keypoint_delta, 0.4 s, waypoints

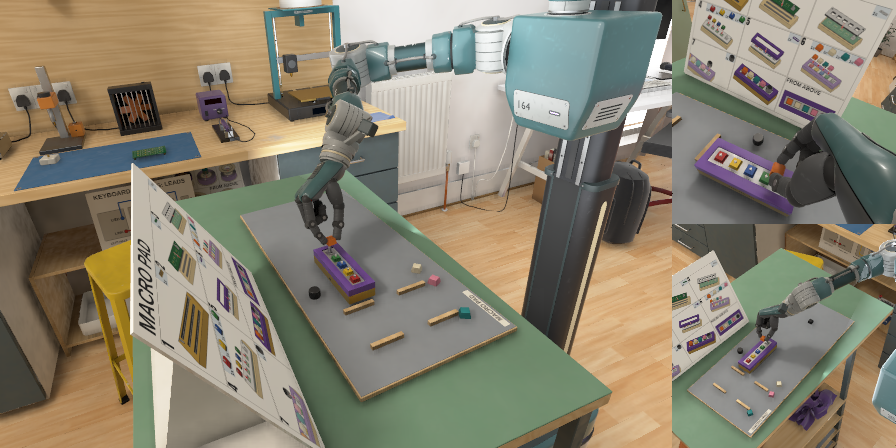R -36 416 702, 20 91 -37, -87 0 -49, 4, tips 16 33 124, 16 60 125, 7 44 67, -10 41 59, -21 40 54. Base. Camera 501, -3 49 87, 100 6 0

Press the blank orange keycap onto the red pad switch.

R537509441491499492498499498t501504499i500496498m500500500r500500500l500499500 B500500500
